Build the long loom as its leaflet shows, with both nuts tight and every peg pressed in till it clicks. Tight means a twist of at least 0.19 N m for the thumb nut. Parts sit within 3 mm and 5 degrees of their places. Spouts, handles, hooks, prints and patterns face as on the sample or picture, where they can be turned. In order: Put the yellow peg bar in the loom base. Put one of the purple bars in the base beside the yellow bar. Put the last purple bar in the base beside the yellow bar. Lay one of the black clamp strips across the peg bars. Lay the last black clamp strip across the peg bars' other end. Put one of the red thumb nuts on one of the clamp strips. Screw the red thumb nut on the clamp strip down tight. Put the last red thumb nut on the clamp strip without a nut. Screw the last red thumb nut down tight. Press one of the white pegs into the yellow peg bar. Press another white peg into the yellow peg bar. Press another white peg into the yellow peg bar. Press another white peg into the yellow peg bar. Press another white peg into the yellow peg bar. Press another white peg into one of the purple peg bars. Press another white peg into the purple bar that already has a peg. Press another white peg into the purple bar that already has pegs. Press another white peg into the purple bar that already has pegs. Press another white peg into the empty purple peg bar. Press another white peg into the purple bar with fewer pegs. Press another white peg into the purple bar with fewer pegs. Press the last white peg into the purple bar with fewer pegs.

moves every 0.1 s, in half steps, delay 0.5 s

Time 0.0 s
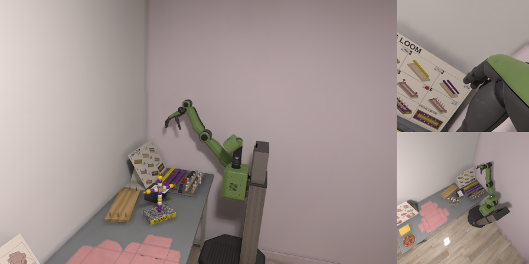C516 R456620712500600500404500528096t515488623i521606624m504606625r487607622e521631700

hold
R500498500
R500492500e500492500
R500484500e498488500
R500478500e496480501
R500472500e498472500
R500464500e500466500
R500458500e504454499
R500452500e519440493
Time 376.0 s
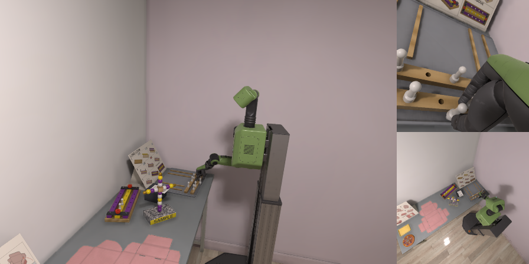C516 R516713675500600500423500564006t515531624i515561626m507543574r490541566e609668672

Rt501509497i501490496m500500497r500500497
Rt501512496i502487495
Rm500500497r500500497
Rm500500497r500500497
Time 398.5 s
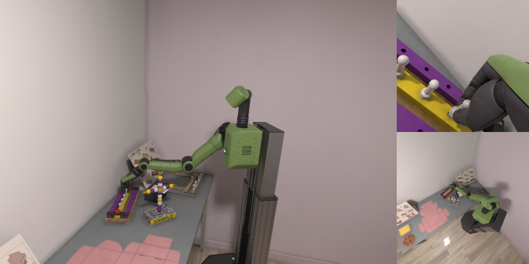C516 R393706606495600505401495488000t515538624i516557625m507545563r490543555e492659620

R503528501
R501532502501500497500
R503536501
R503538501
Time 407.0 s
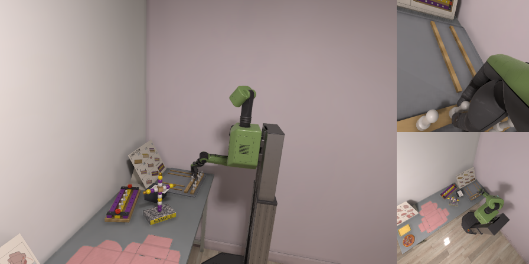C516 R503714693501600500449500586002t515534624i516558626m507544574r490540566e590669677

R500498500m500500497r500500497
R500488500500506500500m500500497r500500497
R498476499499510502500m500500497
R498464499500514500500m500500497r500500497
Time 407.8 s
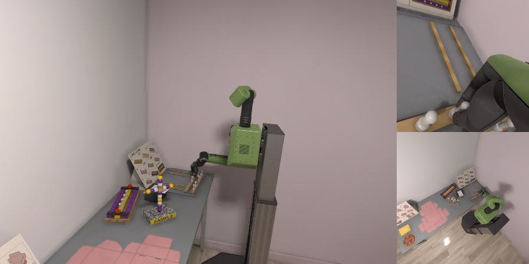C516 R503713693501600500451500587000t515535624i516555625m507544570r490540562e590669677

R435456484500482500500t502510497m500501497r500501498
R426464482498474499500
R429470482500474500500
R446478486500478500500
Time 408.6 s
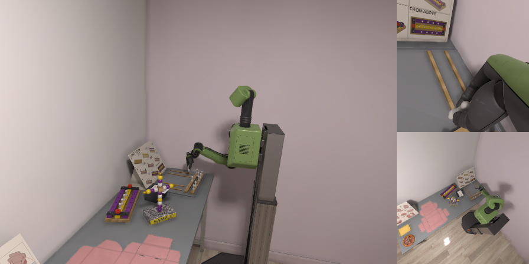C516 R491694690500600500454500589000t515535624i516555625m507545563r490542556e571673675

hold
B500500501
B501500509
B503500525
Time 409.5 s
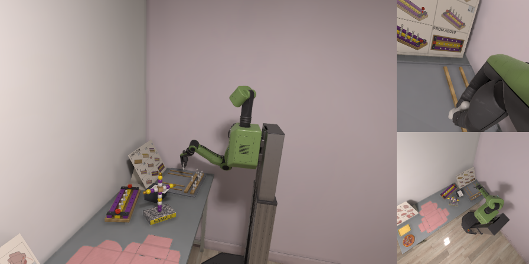C516 R481691687501600500443500582000t515535624i516555625m507545563r490542556e562674672

R502498499501498502500 B505500553
B504500539
R501500502500500500500 B503500522
hold
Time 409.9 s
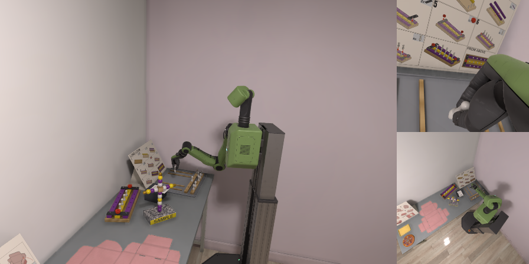C516 R464691670501600500431501572000t515535624i516555625m507545563r490542556e547674667

R501500502
hold
hold
hold
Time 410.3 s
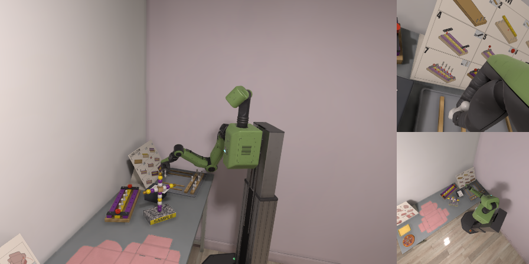C516 R450690650500600500420500560000t515535624i516555625m507545563r490542556e532674661

hold
R487496494500496500500
R470492485500492500500
R447486473497486499500
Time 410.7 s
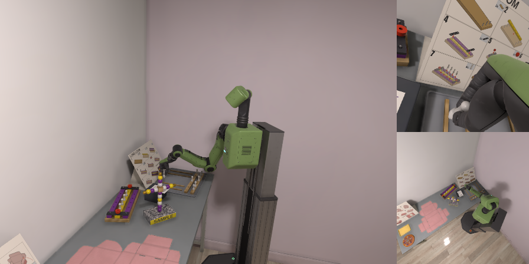C516 R449691648500600500419500559000t515535624i516555625m507545563r490542556e531674660

R429484462497482499500
R414480455497476499500
R405482452499474498500
R401492449499472498500
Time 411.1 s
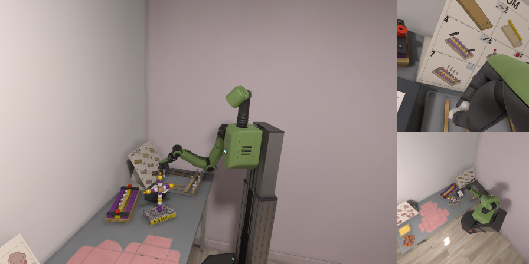C516 R448690648500600500419500558000t515535624i516555625m507545563r490542556e530674660

R400506447499470498500
R401520449500472500500
R405532452501474502500
R414538455502476503500
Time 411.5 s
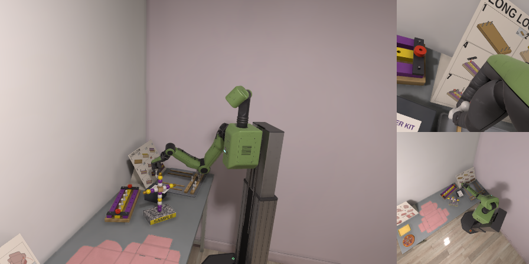C516 R436687642501600499413502549000t515535624i516555625m507545563r490542556e517673649

R424540461503478505500
R442542469501482506500
R459542478500488504500
R480540489
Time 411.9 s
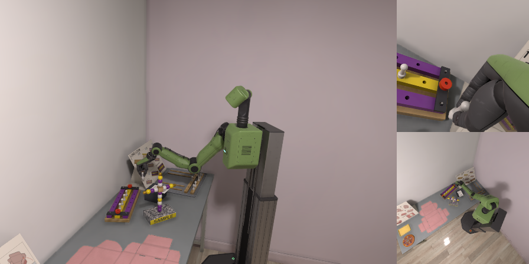C516 R411688629504600499404504526000t515535624i516555625m507545563r490542556e500666636

R494534497499498503500t503511497r500501500
R500522500
hold
hold
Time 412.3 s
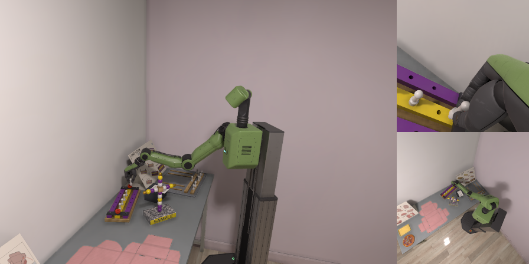C516 R395696620502600501401502510000t515535624i516555625m507545563r490542556e490657628

hold
R501504502
R501508502
R501514502
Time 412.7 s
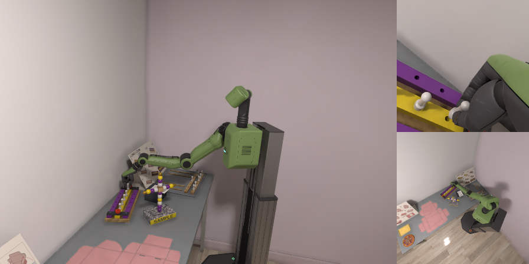C516 R392703619501600501400501507000t515535624i516555625m507545563r490543556e489656626

R503514501
R502508499
hold
R500500500
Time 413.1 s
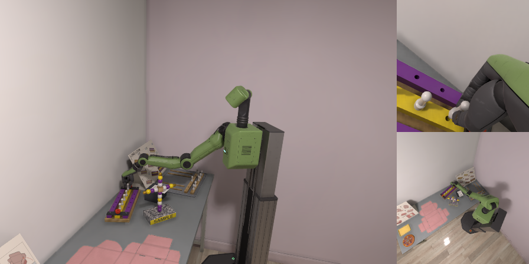C516 R392704619500600501400500507000t516536624i516555625m507545563r490543556e489656626

hold
R500502500
R500506500
R500510500
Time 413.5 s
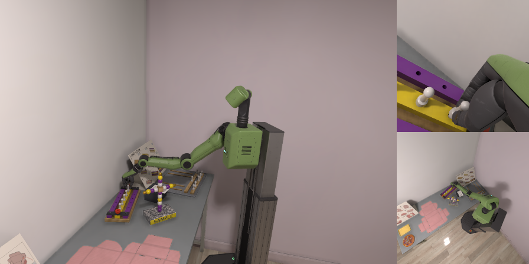C516 R392706619500600500400500507000t516536624i516555625m507545563r490543556e489656626

R500514500
R500520500502498499500
R503528501
R503532501
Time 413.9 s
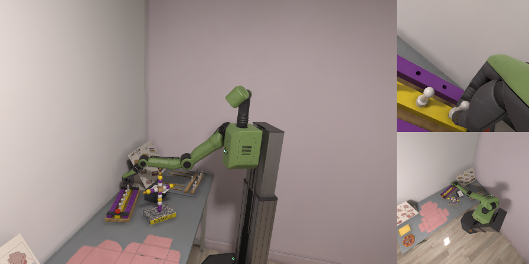C516 R392706619500600501400500507000t516536624i516555625m507545563r490543556e489656626

R504538502
R504542502
Rt501509497i502489496
hold
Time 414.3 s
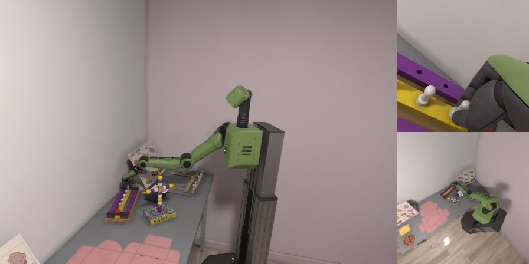C516 R391708619500600501400500506000t516536624i516555625m507545563r490543556e489656626

hold
R505518501
R505504501t501508498i501493498
R503498501t500502500i500497499
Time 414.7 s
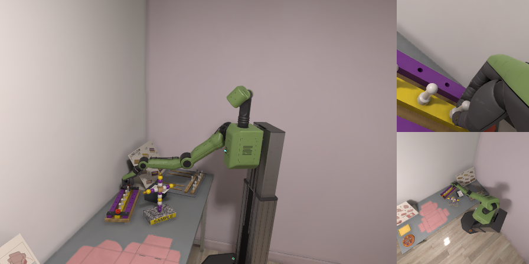C516 R391709619499600501400499506000t515535624i516554624m507545563r490543556e488655626

R503496501t500499500i500500499
R503496501t500498500i500501500
R502496499t500496500i500502500
Rt500496500i500502500
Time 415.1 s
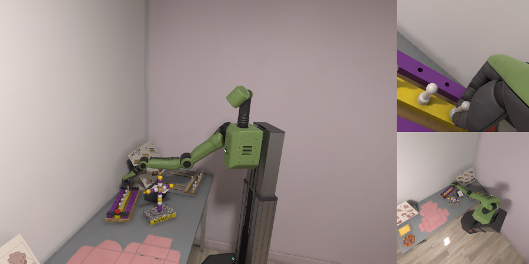C516 R392709619500600501400500506000t515535623i516554625m507545563r490543556e488655626

Rt500499500i500502499
Rm500500501
Rt500501500i499505500m500500502r500498505
Rt500499500i499505501m500499507r500497506
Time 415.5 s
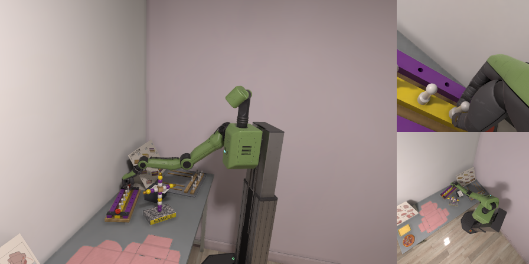C516 R392709619501600501400501506003t515533624i516556625m507545563r490543556e489656626

Ri499505501m500499504r500497507
Rm499499507r500499506
Rm499500505
Rm499500505
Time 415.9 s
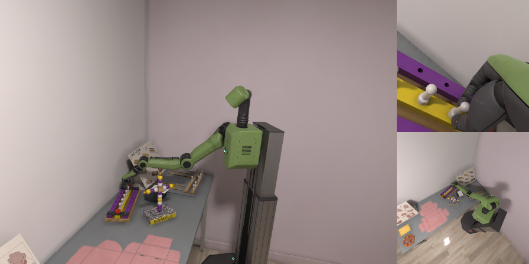C516 R392708619501600501400501506006t515531624i516558624m507545563r490543556e489656626

Rm500500502
R499492498t500500501m500500502
R499476498500502500500
R502464499
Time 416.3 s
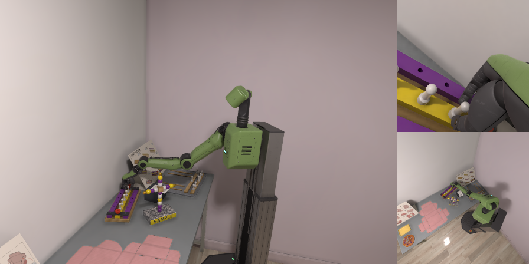C516 R392708619501600501400501506009t515530624i515564625m507544569r490540563e489656626

R503460501500502500500
R515464505499504498500
R536468514499508498500
R565478524498514497500
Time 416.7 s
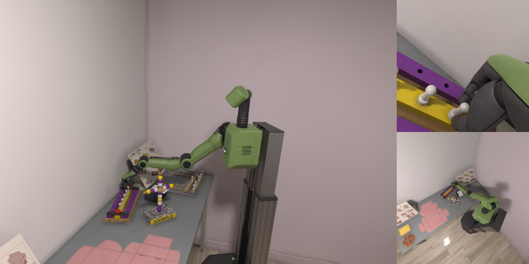C516 R392707619501600501400501506009t515529624i515564625m506543574r490540565e489656626

R592488534497520495500
R605494541497524495500
R610496545496526498500
R608498550499530498500
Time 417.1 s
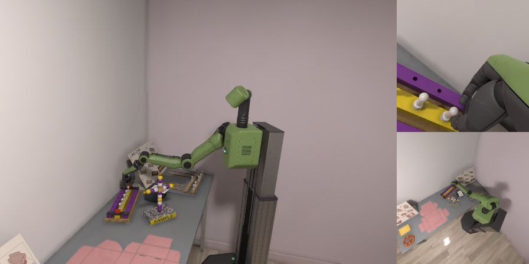C516 R394699620501600500400501509009t515530625i515564625m506543574r490540565e490657627

R604500560499532498500
R599500567500536500500
R594502575502540499500
R588502576503540501500
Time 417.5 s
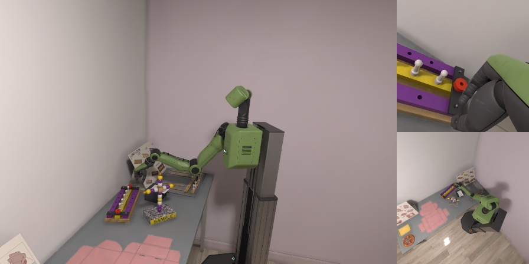C516 R414696628503600498403504525009t515530625i515564625m506543574r490540565e503669634

R579502572504538500500
R565502559504532500500
R546502543504524500500
R524502525503514501500
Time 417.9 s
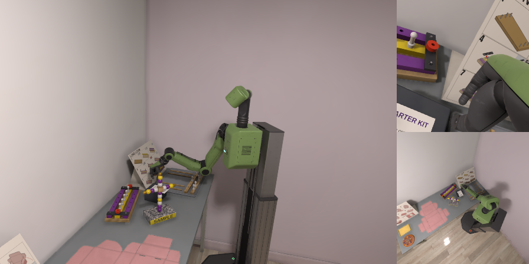C516 R437696641502600497412503548009t515530625i515564625m506543574r490540565e521675648

R508500509
hold
R500500500
hold
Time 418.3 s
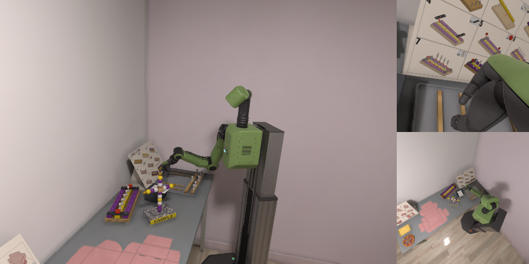C516 R453696655500600499428501569009t515530625i515564625m506543574r490540565e535673664

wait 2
B499500493
B499500480
B498500464
R502500503 B497500451
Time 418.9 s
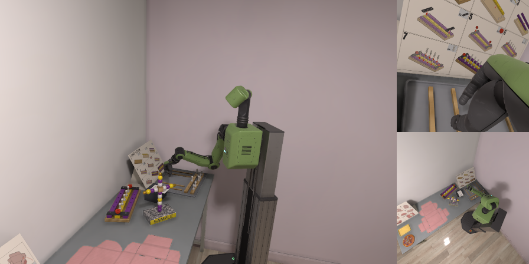C516 R455696657500600500431500572009t515530625i515564625m506543574r490540565e537672667

B496500441
R503500500 B495500434
B495500430
R501498499500500500500 B495500428
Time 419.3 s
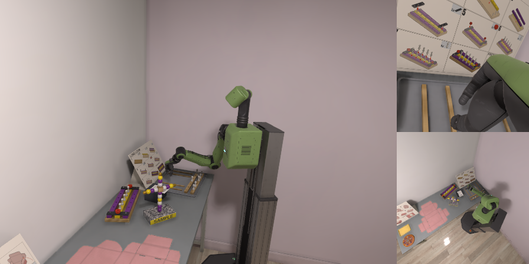C516 R458696662500600500434500575009t515530625i515564625m506543574r490540565e539672669

B495500428
R500500500 B496500433
B496500441
B496500451
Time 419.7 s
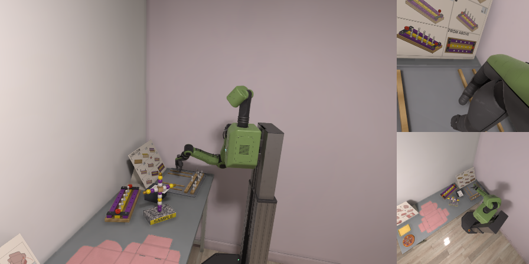C516 R476696683500600500449500586009t515530625i515564625m506543574r490540565e556672674

B497500462
R498498499 B499500476
B499500491
R496500500
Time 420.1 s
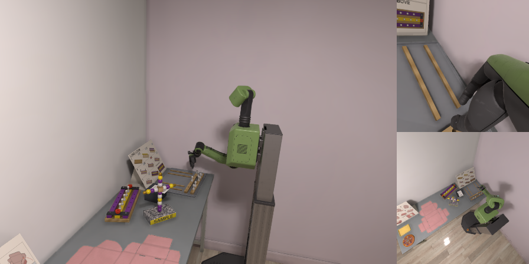C516 R501696702500600500468500595009t515530625i515564625m506543574r490540565e577672677

hold
hold
hold
E502500
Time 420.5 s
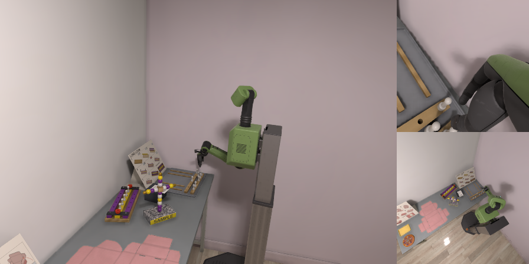C516 R514696710500600500477500597009t515530625i515564625m506543574r490540565e589672677

E518500
E547500
E580500
E602500
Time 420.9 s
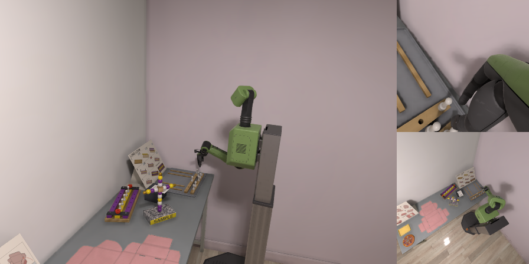C516 R513696709500600500477500597009t515530625i515564625m506543574r490540565e589672677

E607500
E591500
E560500
hold
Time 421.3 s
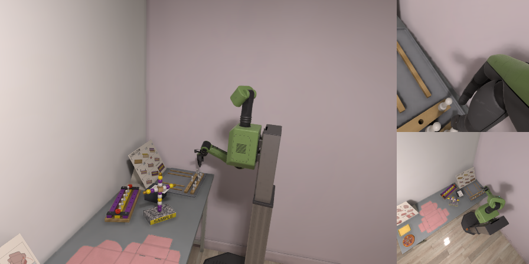C516 R513696709500600500477500597009t515530625i515564625m506543574r490540565e589672677

hold
hold
hold
hold
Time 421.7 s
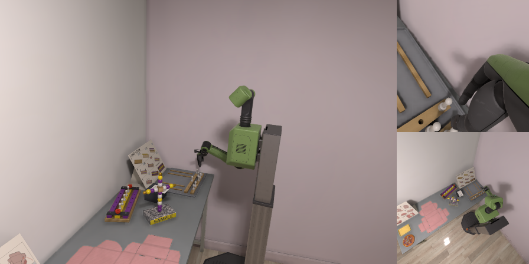C516 R513696709500600500477500597009t515530625i515564625m506543574r490540565e589672677

hold
R506508499
R513516498
R518522500
R520526499
R517528498
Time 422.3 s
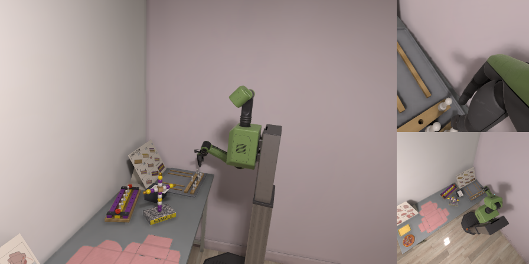C516 R513696709500600500477500597009t515530625i515564625m506543574r490540565e589672677

R509522500500498500500
hold
R500504500
hold
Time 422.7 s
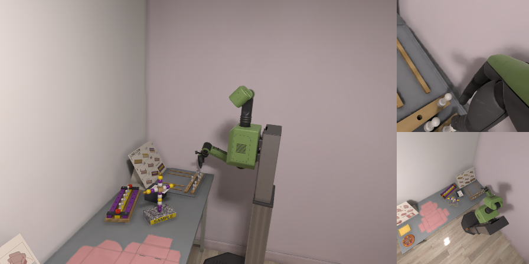C516 R516699709500600500477500597009t515530625i515564625m506543574r490540565e593672676

hold
hold
hold
hold
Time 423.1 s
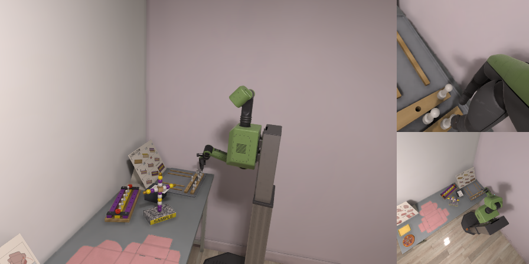C516 R518704709500600500476500597009t515530625i515564625m506543574r490540565e596671676

R500498500
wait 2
R500500500
hold
R504506498500498500500
R508512494500494500500
R508524494500490500500
R506536495500486500500
R503538496500486500500t500506500i500496500
R499530498500490500500
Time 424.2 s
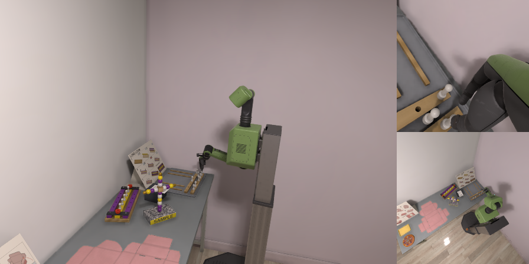C516 R518704709500600500476500597009t515530625i515564625m506543574r490540565e596671676

R499520498500494500500t500506499i500496500
R499510498t500506499i500495500
Rt500505500
Rt500501500
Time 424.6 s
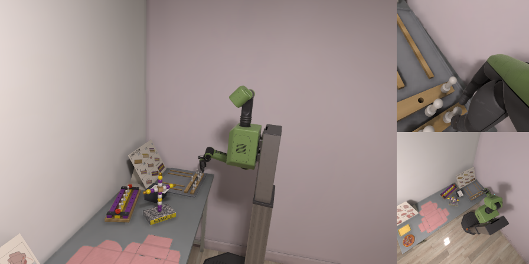C516 R520709708501600500470500595009t515530625i515564625m506543574r490540565e600671674

Rt501502499i501496499m500500499
Rt501506497i501492497m500500497r500501498
Rt501511496i502489496r500500497
Rm500500497
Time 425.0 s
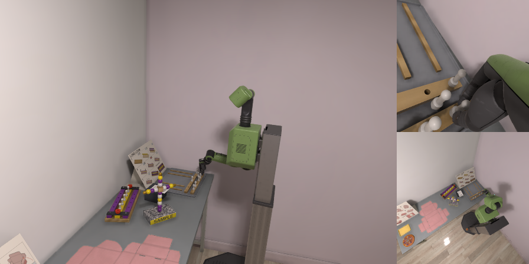C516 R520714708501600500464500593000t515536624i516560625m506543574r490540565e602672673

Rm500500497r500500497
R500492500500502500500m500500497r500500497
R500482500500506500500m500500497
R500468500500510500500m500500497r500500497
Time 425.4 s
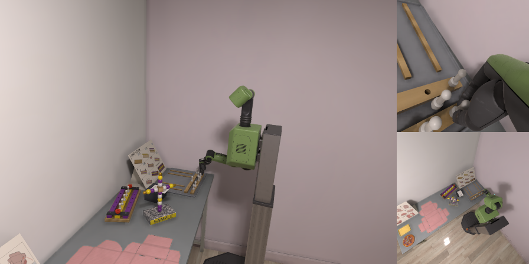C516 R520714708500600500464500593000t515537624i516558626m506544573r490540565e602672673

R500458500500514500500
R498450501500516500500m500500497r500501497
R496446500500518500500
R479450503m500500497
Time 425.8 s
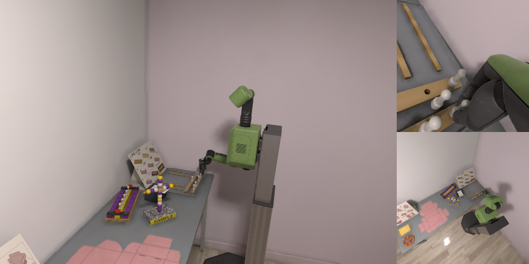C516 R520713708501600500465500594000t515538624i516557625m506544569r490540561e602672673

R457462508498500501500r500501499
R430472512498486501500
R409480515498476501500m500501499r500501499
R397484517498472501500
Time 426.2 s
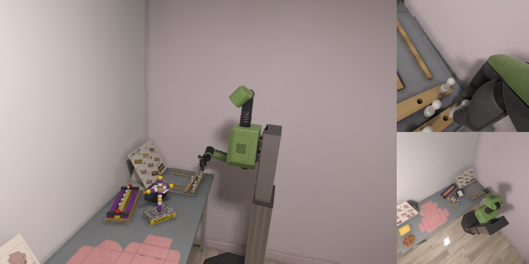C516 R520705708500600500474500597000t515538624i516557625m506544566r490541558e599671675

R392484517500470500500
R399484516503470501500
R409486513503472501500
R427490511503478501500
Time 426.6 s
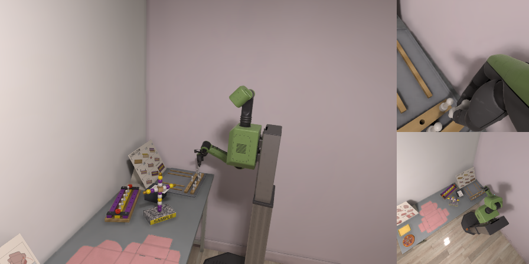C516 R510696710500600500475500597000t515538624i516557625m506544564r490542556e587672676

R451492508503486501500
R471496505501492502500
hold
hold
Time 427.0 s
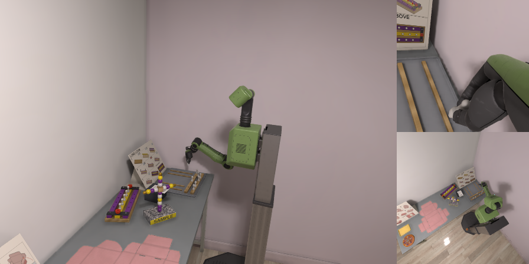C516 R488692713500600499454501589000t515538624i516557625m506545563r490542556e566672674

hold
R500500500500500500500
hold
B500500505
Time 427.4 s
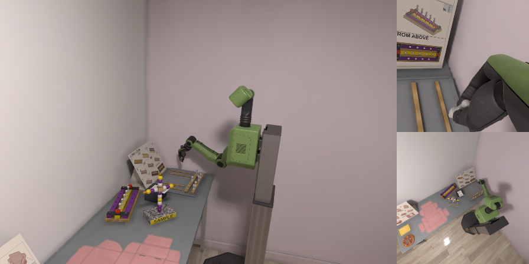C516 R476691715500600500444500583000t515538624i516557625m506545563r490542556e555670673

B501500515
Rt502511497r500501500 B502500528
R497500499 B503500539
R497500497 B503500548
